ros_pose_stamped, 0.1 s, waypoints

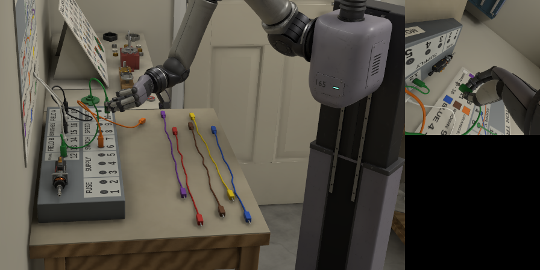R 555 -348 1067, 71 -65 -28, 69 72 8, 8, tips 12 29 104, 19 50 105, 5 50 106, -8 36 47. Base. Camera 1588 753 1700, -71 -56 -42, -64 77 5
pose: {position: {x: 0.5548, y: -0.3475, z: 1.0668}, orientation: {x: 0.320, y: 0.732, z: -0.193, w: 0.569}}
gripper: {position: 0.0083}
thumb: {thumb_x: 0.0123, thumb_y: 0.0288, thumb_z: 0.1042}
index: {index_x: 0.0192, index_y: 0.0497, index_z: 0.1053}
middle: {middle_x: 0.0053, middle_y: 0.0496, middle_z: 0.1055}
ring: {ring_x: -0.0083, ring_y: 0.0359, ring_z: 0.0466}
base: {forward: 0.0000, left: 0.0000, turn_left: 0.000}

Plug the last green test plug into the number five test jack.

pose: {position: {x: 0.5627, y: -0.3608, z: 1.0000}, orientation: {x: 0.312, y: 0.733, z: -0.196, w: 0.572}}
gripper: {position: 0.0000}
thumb: {thumb_x: 0.0129, thumb_y: 0.0411, thumb_z: 0.1001}
index: {index_x: 0.0182, index_y: 0.0429, index_z: 0.1031}
middle: {middle_x: 0.0049, middle_y: 0.0433, middle_z: 0.1029}
ring: {ring_x: -0.0082, ring_y: 0.0350, ring_z: 0.0474}
base: {forward: -0.0004, left: 0.0003, turn_left: 0.000}
